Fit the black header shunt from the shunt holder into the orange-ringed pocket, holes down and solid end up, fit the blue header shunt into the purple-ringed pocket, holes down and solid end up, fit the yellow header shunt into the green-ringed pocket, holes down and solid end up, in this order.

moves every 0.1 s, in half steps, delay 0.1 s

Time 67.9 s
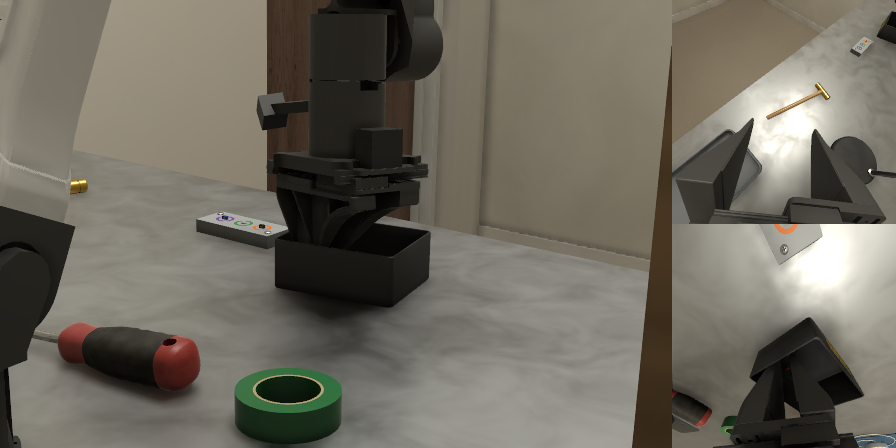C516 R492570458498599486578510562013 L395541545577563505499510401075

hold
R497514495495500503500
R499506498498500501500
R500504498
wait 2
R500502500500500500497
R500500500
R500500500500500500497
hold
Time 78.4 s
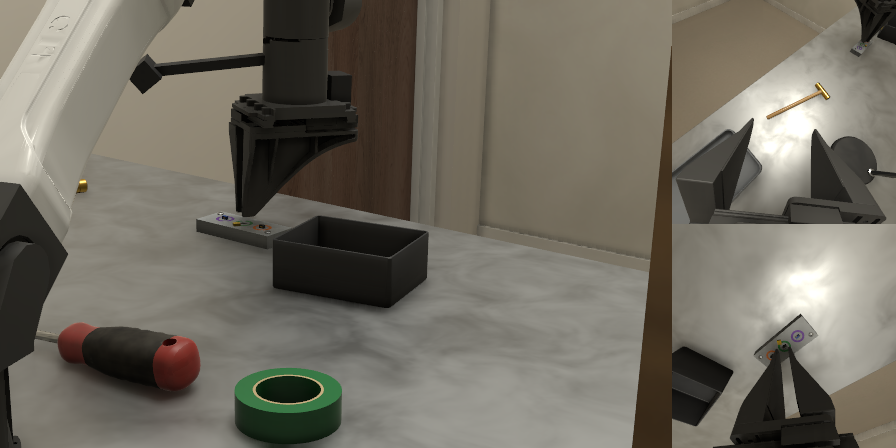C516 R479565487497600496457502590013 L395541545577563505499510401075

R500500498498500500500
R500500502500500500500
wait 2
R493498496499500504500
R490496491496500507500
R493496494497500505500
R499498498500500502500
R502500500500500500500
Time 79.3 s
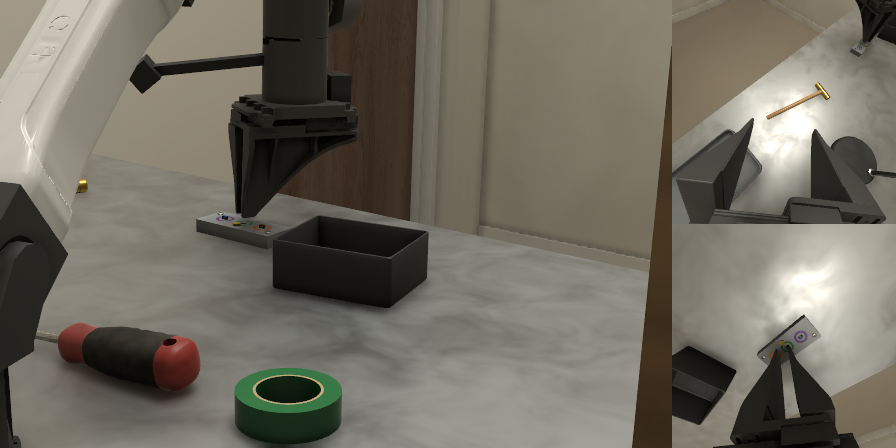C516 R478565487496600496457502590013 L395541545577563505499510401075

hold
hold
R500500510506500501500
R498500516508500502500
R497500512506500501500
R499498504502500500500
R500498500500500500500
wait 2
R499516498496500501500
R497530495491500502500
R498538493491500504500
R496542491489500503500
R498544491
R498538491491500504500
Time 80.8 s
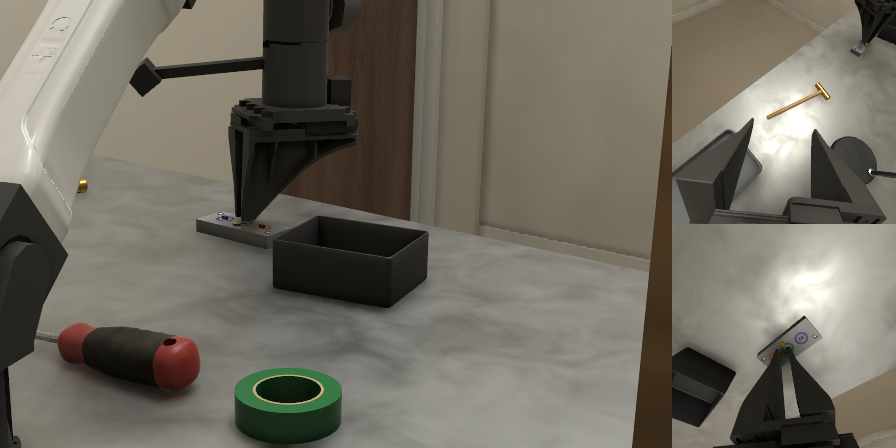C516 R478567486495600494456503590013 L395541545577563505499510401075

R498534493
R498532493
R499522496495500503500
R499512496498500501500
R500510498
hold
R499510498
hold
hold
R499520496496500501500
R498530493493500502500
R498534493491500504500
R498536491
R498538491
R498534491
R499522494493500502500
R499510496498500501500
R500508498
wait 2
R500504498498500500497
R500500498500500500500
R500500498500500500497
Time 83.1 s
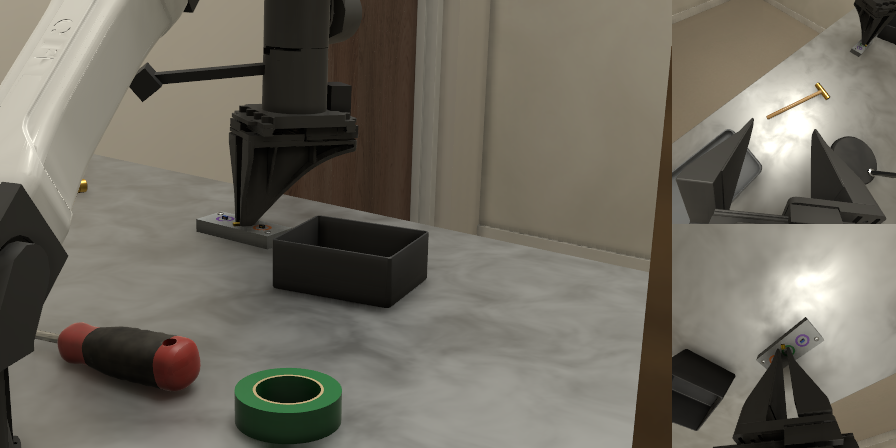C516 R478567486495600494457503590009 L395541545577563505499510401075

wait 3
R500500498
hold
hold
R508478502507492487500
R514460503516482477500
R517450504523474464500
R519444505531468456500
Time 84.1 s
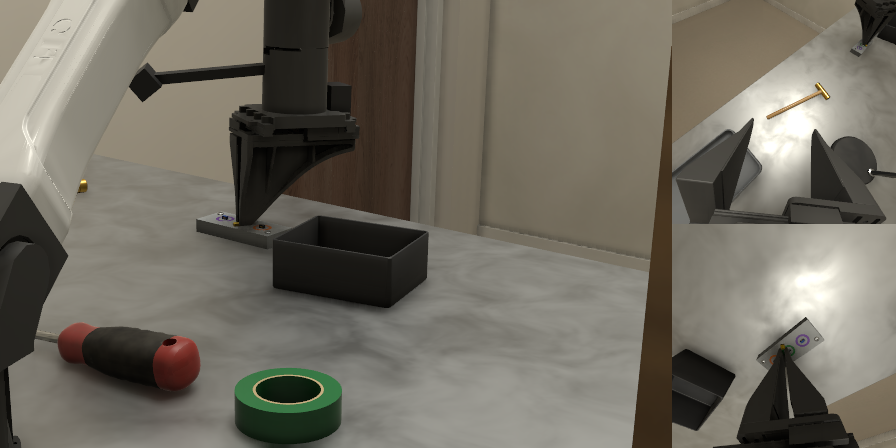C516 R478566486497600495455504589004 L395541545577563505499510401075

R517444514538466452500
R517454523540466452500
R521468526540470452500
R522480528540472454500
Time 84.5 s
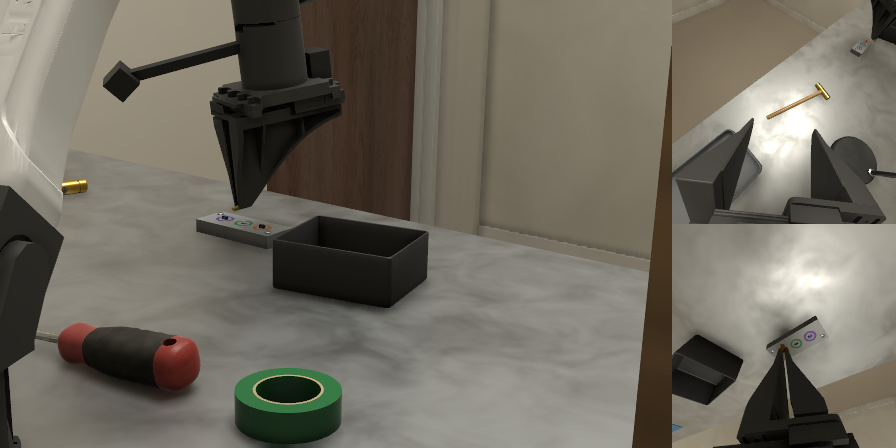C516 R478561483514599507444502583004 L395541545577563505499510401075

R522486526538472454500
R520484528540472454500
R519478531542472455500
R516472535544472455500
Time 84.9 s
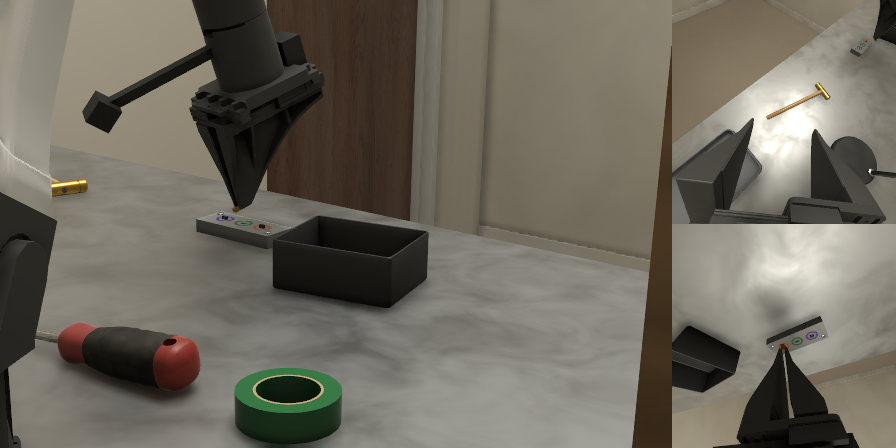C516 R479562482527594520435503576004 L395541545577563505499510401075

R516470537544472455500
R516470537543472457500
R514470536543474457500
R514468536543474459500
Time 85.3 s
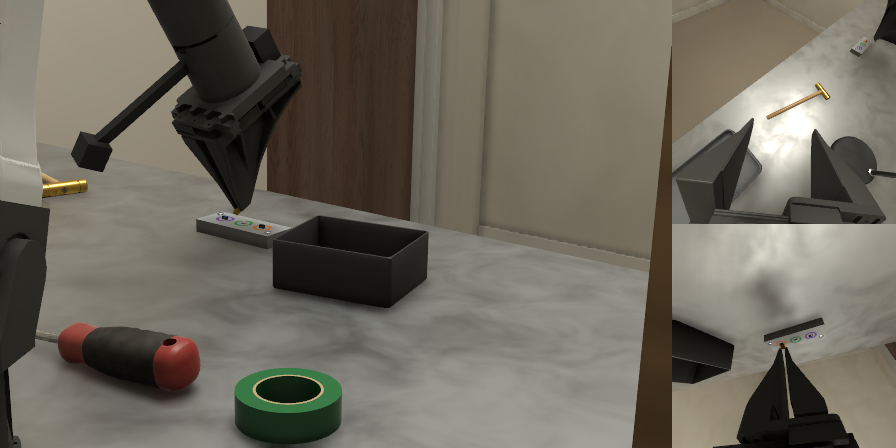C516 R479563483538585537427503568004 L395541545577563505499510401075

R513466538542474461500
R512460544542476461500
R509458549541480467500
R506462551538484472500
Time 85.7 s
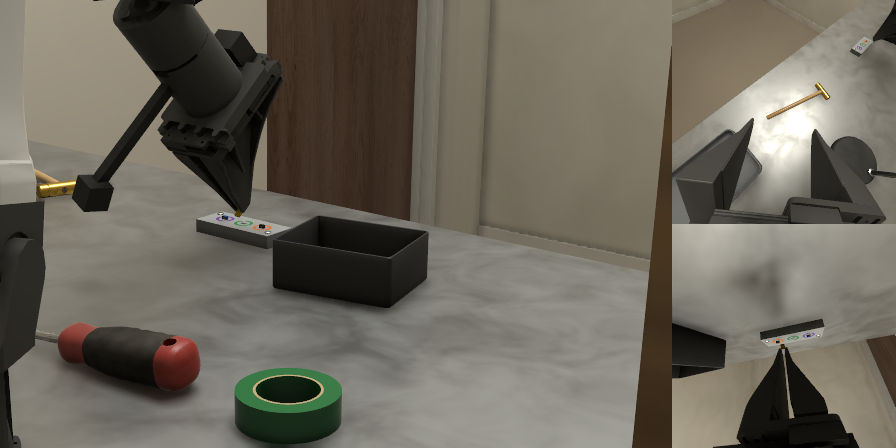C516 R479563485543573552420505560004 L395541545577563505499510401075

R504492542525490481500
R501524529513496491500
R501536513503498495500
R498542501494500499500
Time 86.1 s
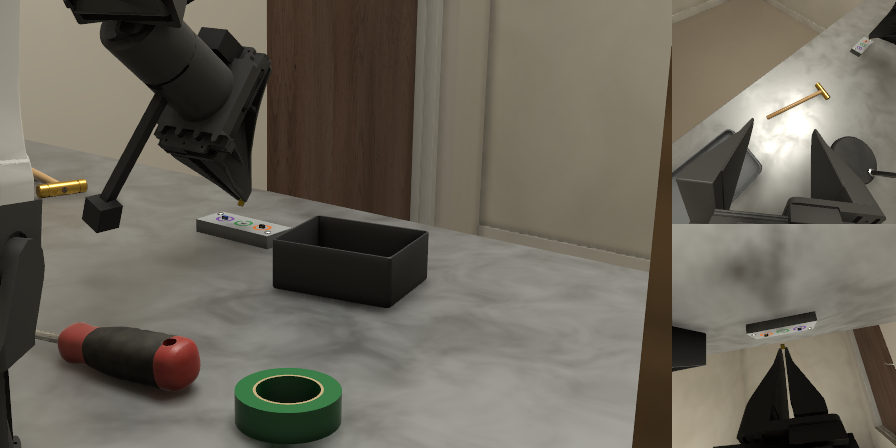C516 R479562490545564562418504556004 L395541545577563505499510401075

R498532493494500501500
R499510494496502499500
R499500496500502500500
hold
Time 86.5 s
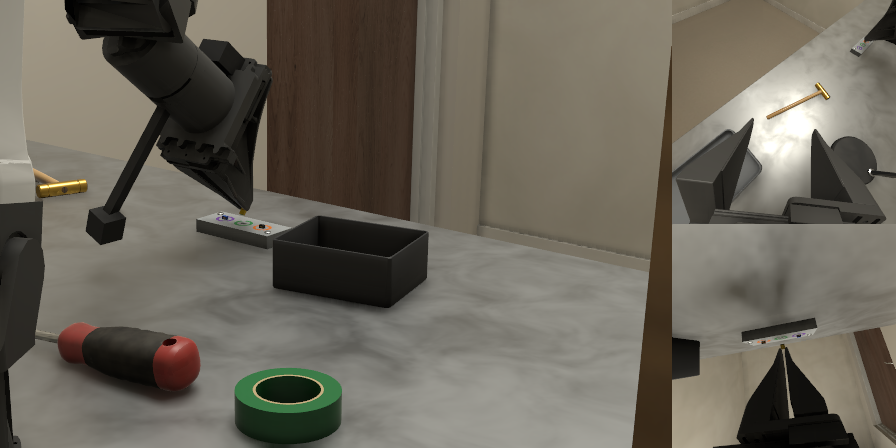C516 R479564490545565561418504557004 L395541545577563505499510401075

hold
R505492503505502497500
R508486508507504496500
R510484511508504494500
hold
R504490507505502497500
R499496504502500499500
R498498501502500500500
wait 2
R498498501503502503500
R498500501505506505500
hold
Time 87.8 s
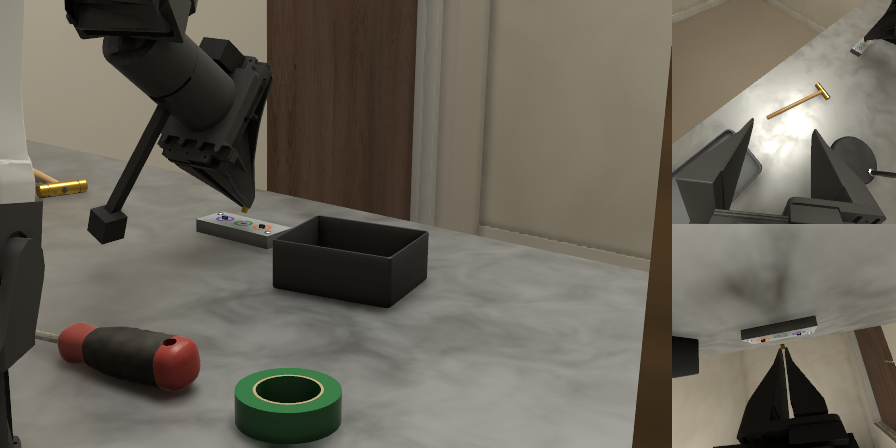C516 R480564490546564562418504557004 L395541545577563505499510401075

hold
R498500501501504502500
R498498500500500500500
hold
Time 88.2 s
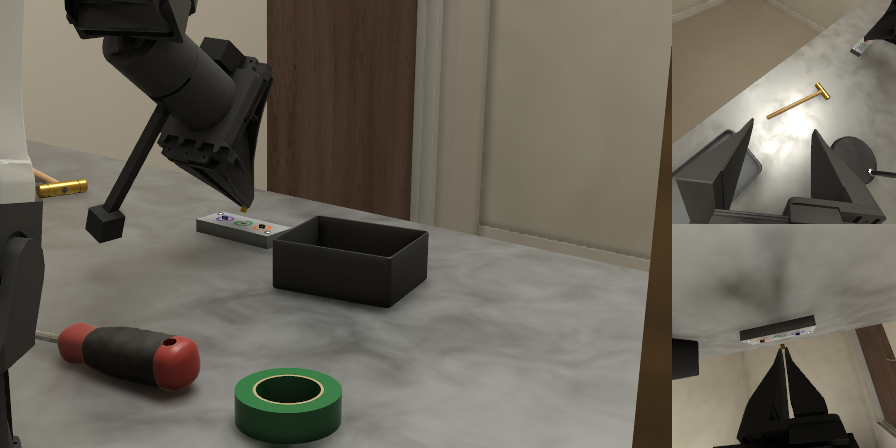C516 R479564491546564562419503558004 L395541545577563505499510401075

R500498500
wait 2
R499520496496500501500
R498538491489500502500
R496546491487500503500
R497550489
R495546488487500503500
R495536488489500502500
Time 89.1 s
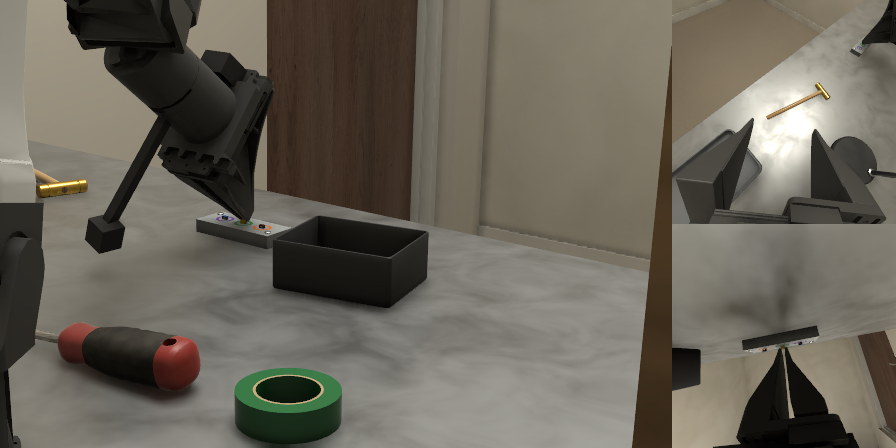C516 R479567490546566560419504558004 L395541545577563505499510401075

R495536486
R495534488
R496522491493500502500
R498510493496500501500
R498506493
hold
hold
R492508490495498503500
R487508485493496504500
hold
hold
R492506490495498503500
R497504495498500501500
R499502498
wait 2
R498502500500500500509
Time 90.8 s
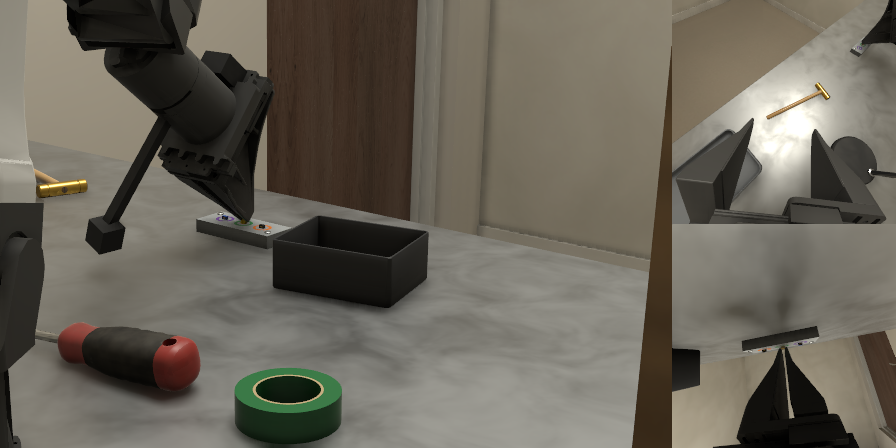C516 R479567490546566560419504558004 L395541545577563505499510401075

R498500500
hold
hold
hold
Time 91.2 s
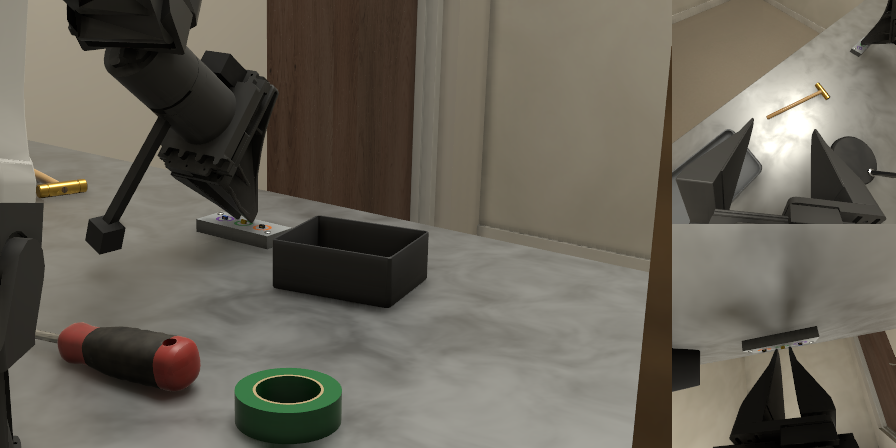C516 R479567490546565560419504558013 L395541545577563505499510401075

hold
R497466505494482499500
R496440507488466499500
R495454505473446500500
R493474504463434501500
R494490499458426502500
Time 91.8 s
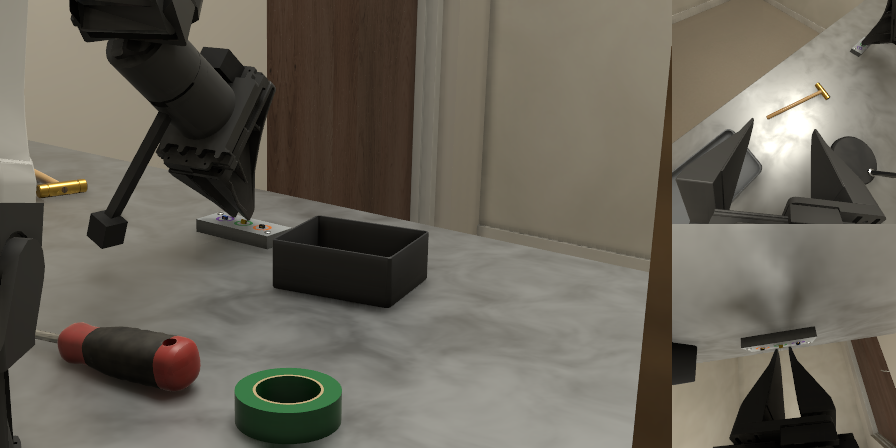C516 R479564491539569561413507549013 L395541545577563506499510401075

R490508489454422501500
R485522484452418501500
R484528482451418500500
R484524482452418501500
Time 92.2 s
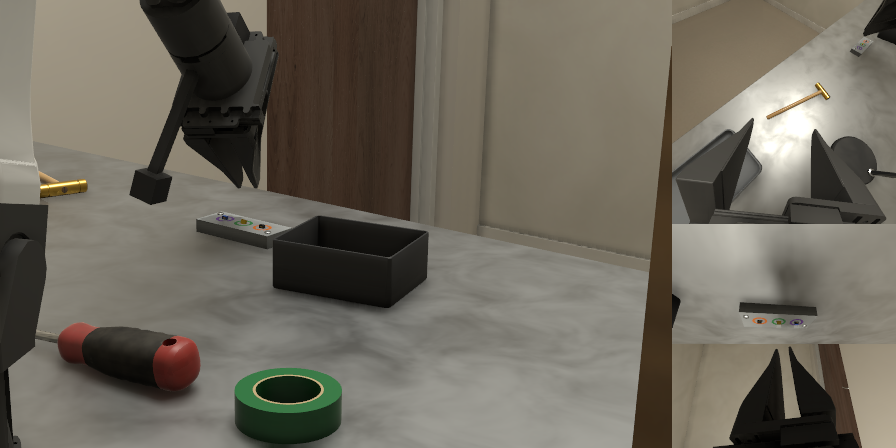C516 R480561493522577560403514519013 L395541545577563505499510401075

R487516485454418501500
R491510486455418499500
R492510482453420499500
R492514475451420496500
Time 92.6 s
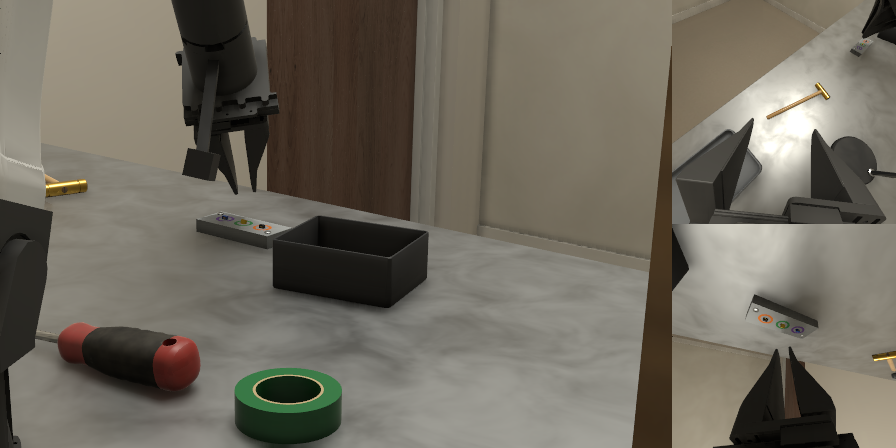C516 R479561494506586551403516484013 L395541545577563505499510401075

R489518470450420496500
R486522466448420496500
R486522466448420496500
R489520462448422494500
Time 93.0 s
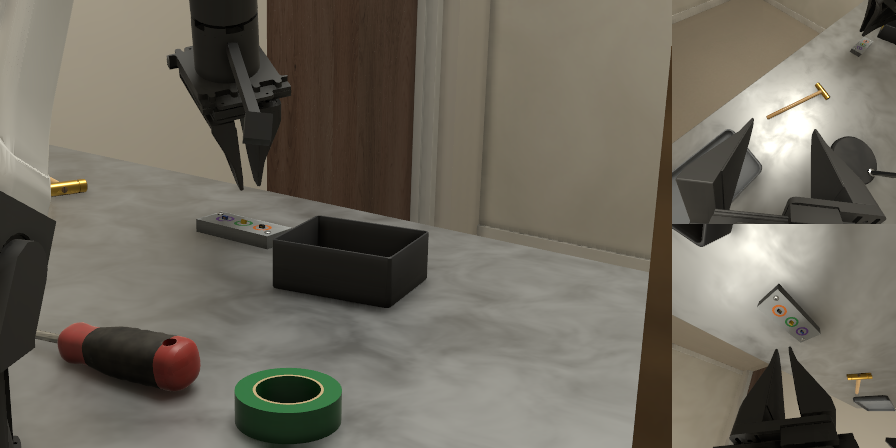C516 R479561495496594535414515452013 L395541545577563505499510401075

R491518463448424494500
R487520460452430495500
R490522458455440497500
R492528463462452497500
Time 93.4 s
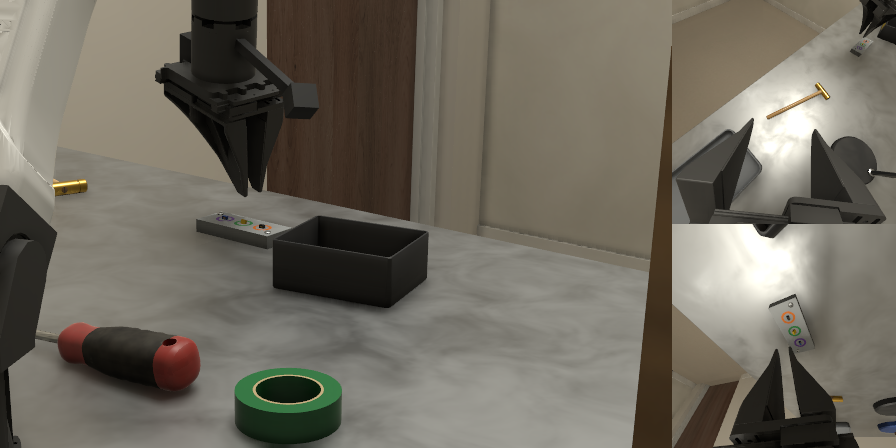C516 R479562493492598516433507426013 L395541545577563505499510401075

R494532474469464499500
R497528487482478498500
R497520495490490498500
R498510500496496499500
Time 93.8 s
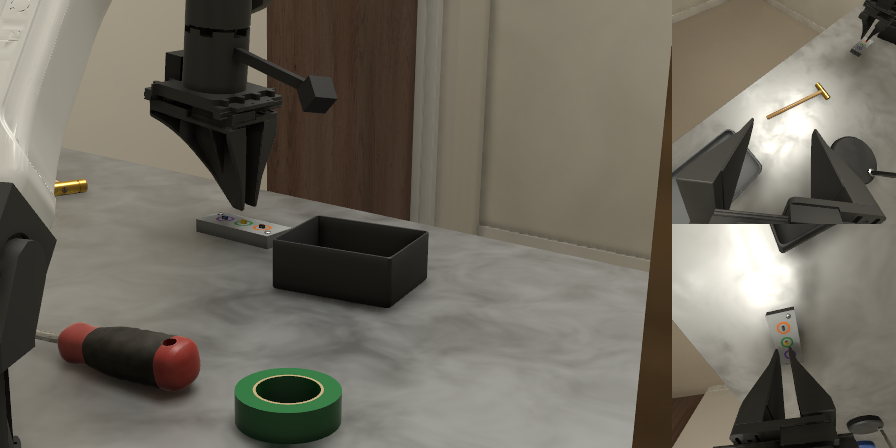C516 R478565490491599503444498417013 L395541545577563505499510401075

R500504500498500500500
hold
hold
R499502498500506500500
R497500495500510500500
R497500495498512500500
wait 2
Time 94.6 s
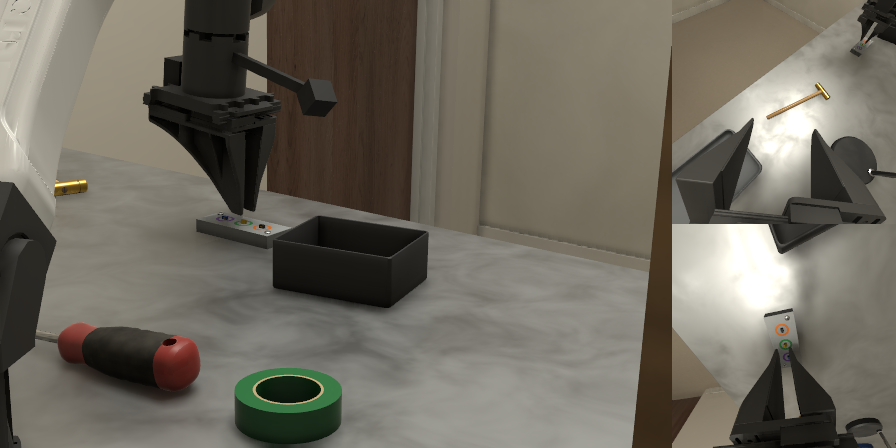C516 R478565490490599503442497418013 L395541545577563505499510401075

R499500498
R498500500500502500500
R500500500500500500500
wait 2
R499514496496500501500
R499528494491500502500
R498534491
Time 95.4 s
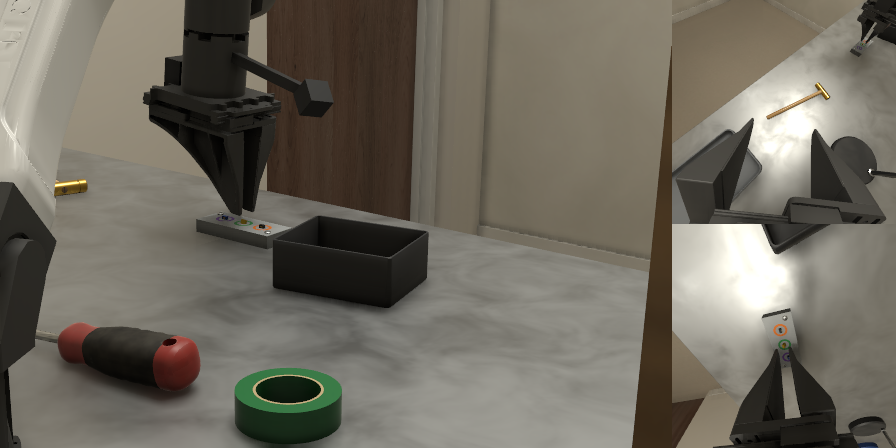C516 R478565490490599503441497419013 L395541545577563505499510401075

R498538489489500502500
R497540489489500503500
R497538489
hold
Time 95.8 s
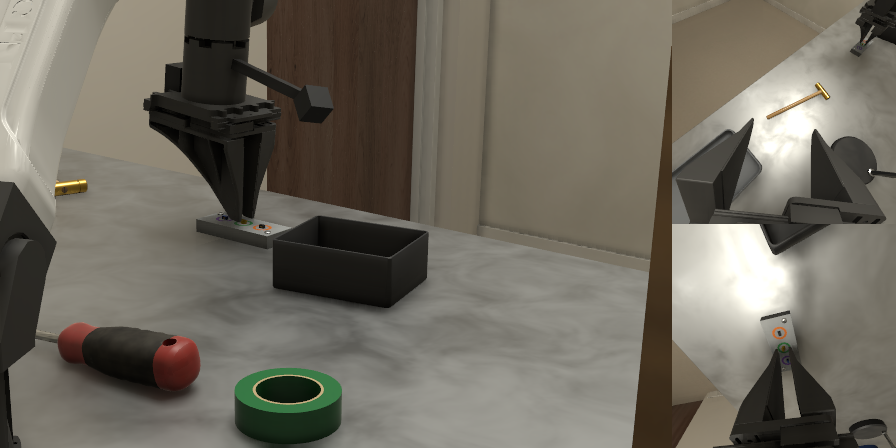C516 R478567489490599502441495419013 L395541545577563505499510401075

hold
R497518495496500501500
R497508497498500501500
R499506498
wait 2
R499502498500500500497
R499500498
R499500498500500500497
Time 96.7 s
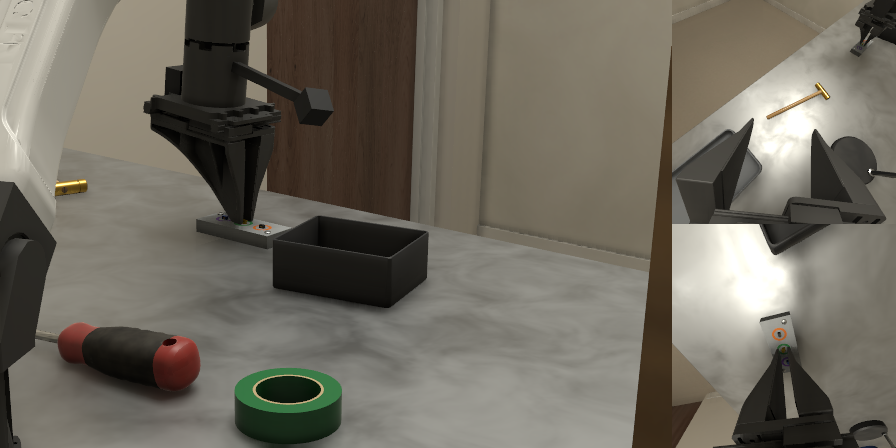C516 R478567489490599502441495419010 L395541545577563505499510401075

hold
R499500498500500500497
hold
R499500498500500500505
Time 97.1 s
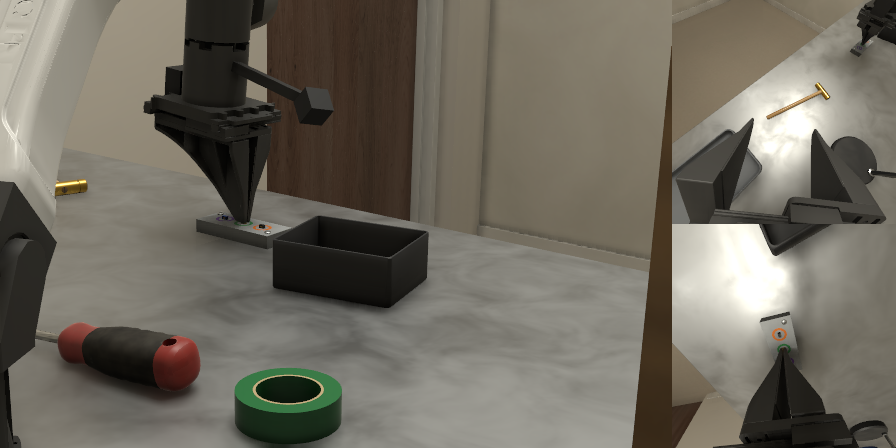C516 R478567489490599502441495419001 L395541545577563505499510401075

hold
hold
R499500498500500500510
hold
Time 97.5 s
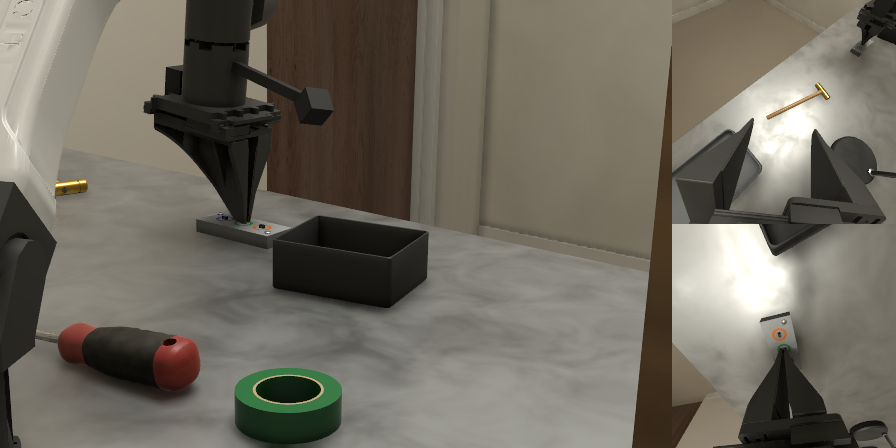C516 R478567489490600502441496419012 L395541545577563505499510401075

hold
R496454501507512504517
R493416502517524508500
R493402504526542512500
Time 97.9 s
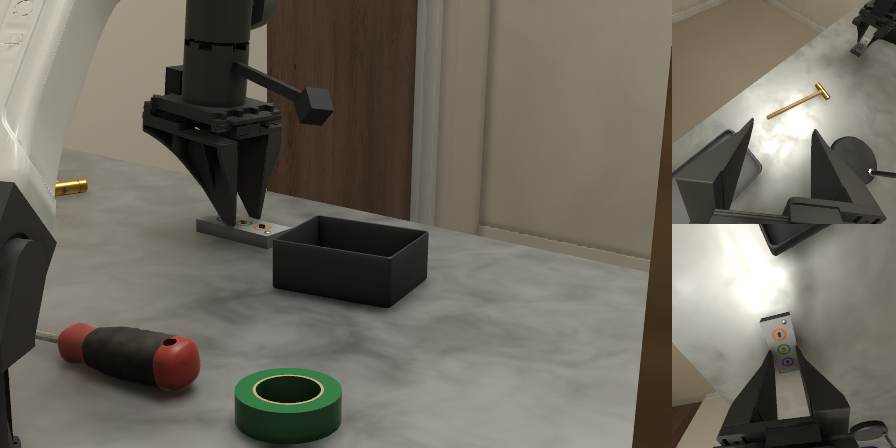C516 R478567489490599501440495420029 L395541545577563505499510401075

R492396508536558515500
R497394505540570514500
R500412498540576514500
R500432492535580517500
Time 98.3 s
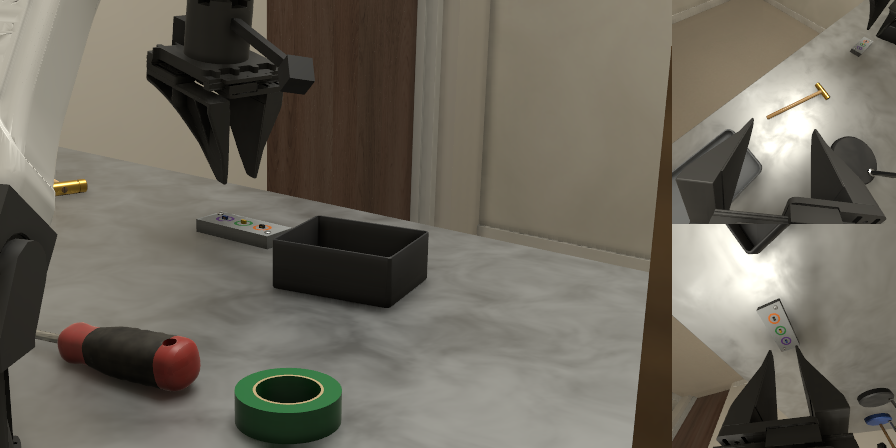C516 R477554488488598518422502437029 L395541545577563505499510401075

R499444496533580516500
R500444500535580517500
R502438507536580515500
R508438510536574511500
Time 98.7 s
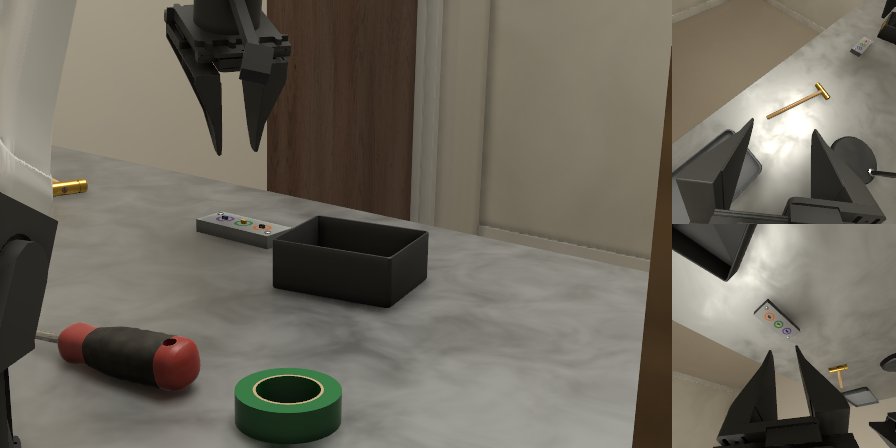C516 R477549485490595531406502466029 L395541545577563505499510401075

R512442511533564508500
R511454507525552506500
R508466500515540506500
R507478498
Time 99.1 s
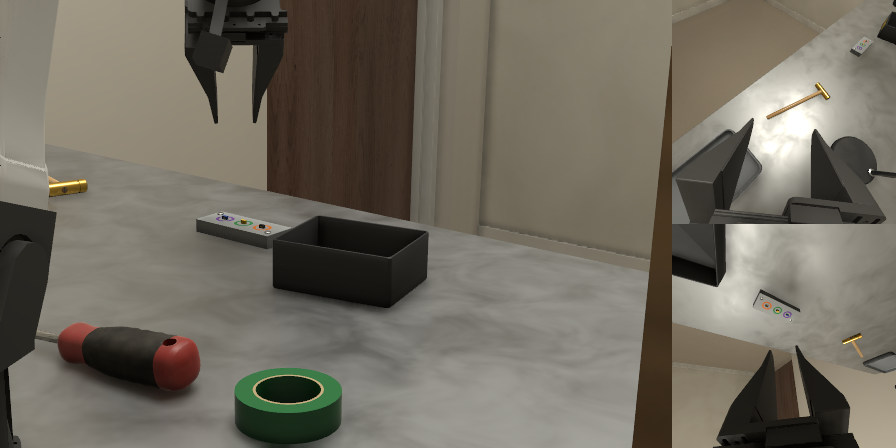C516 R477543485496590543401500489029 L395541545577563505499510401075

R507484496506520501500
hold
hold
hold
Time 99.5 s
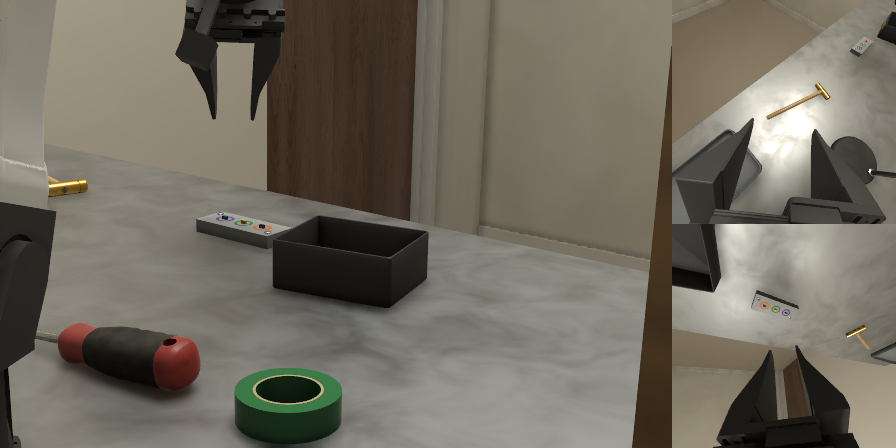C516 R477543485496590543400498495029 L395541545577563505499510401075

hold
hold
hold
hold
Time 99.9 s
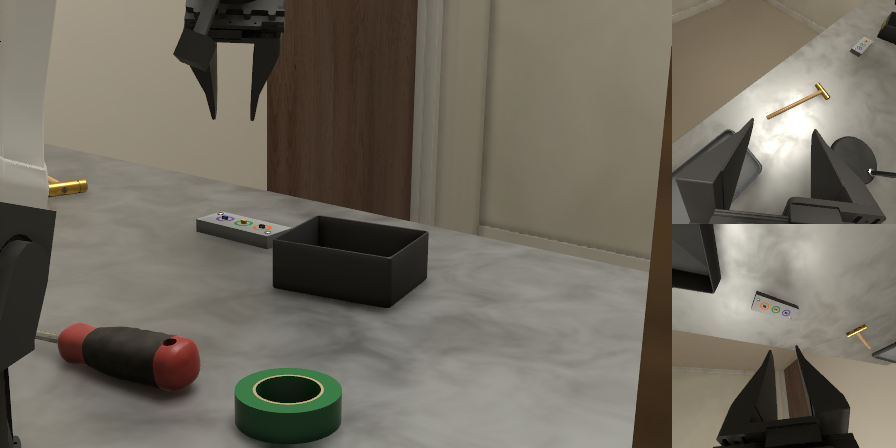C516 R477543485496590543400498496029 L395541545577563505499510401075

hold
hold
hold
hold
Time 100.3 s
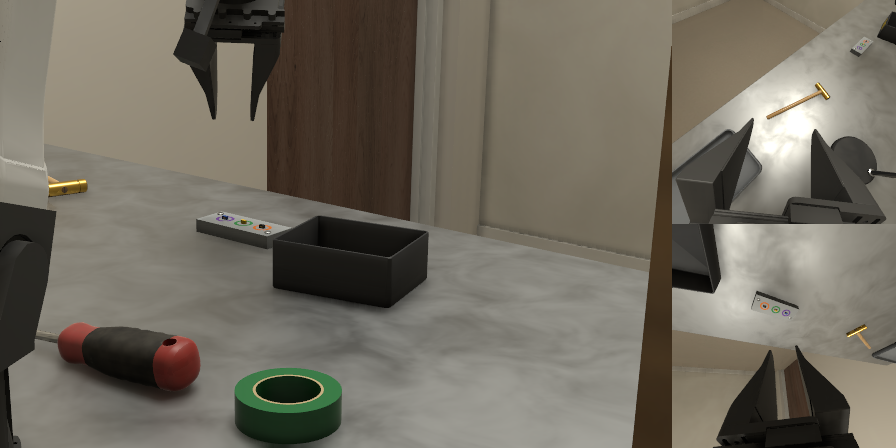C516 R477543485496590543400498496029 L395541545577563505499510401075

done
